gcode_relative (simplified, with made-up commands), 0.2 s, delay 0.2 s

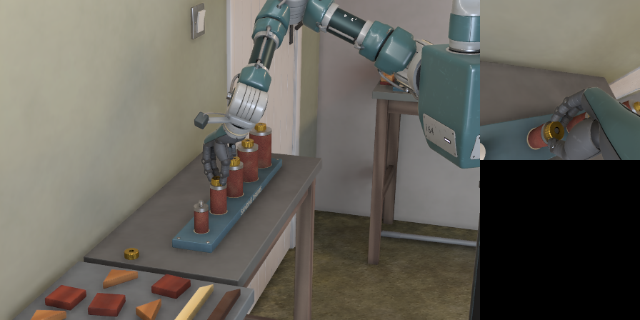R 515 -230 105, -1 1 -100, 28 -96 -1, 20, tips 15 28 124, 25 63 125, 6 64 125, -10 41 57, -22 42 51. Base. Camera 896 1414 752, -24 -91 -34, -97 25 0

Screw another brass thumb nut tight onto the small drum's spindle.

G91 G1 X0.0 Y0.0 Z0.0 A-0.4 B0.3 C-4.0 S5.0
